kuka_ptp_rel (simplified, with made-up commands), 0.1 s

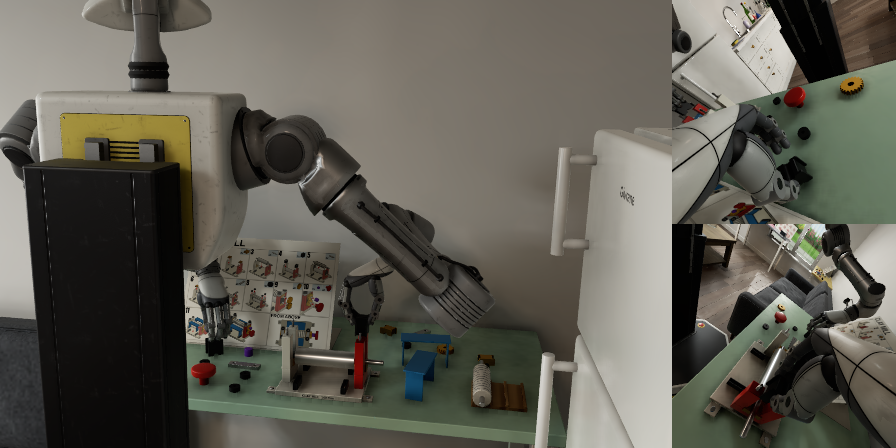R joints 2 48 -8 122 82 -86 -56, 428 -315 171, 0 0 -100, 0 100 0, 22, tips 15 31 134, 25 69 135, 6 69 135, -11 68 131. L joints 45 26 -56 77 88 -87 -95, 539 91 63, 0 0 -100, 79 61 0, 47, tips 13 -19 134, 25 -82 135, 6 -83 135, -11 -83 131. Torso joints 923. Base. Camera -1015 -509 707, 96 17 -21, 18 -98 1

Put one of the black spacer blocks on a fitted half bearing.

R: PTP_REL {A1 -0.05, A2 -0.08, A3 -0.11, A4 -0.19, A5 -0.13, A6 0.11, A7 -0.21}
R: GRIP(7.0)
L: GRIP(47.4)
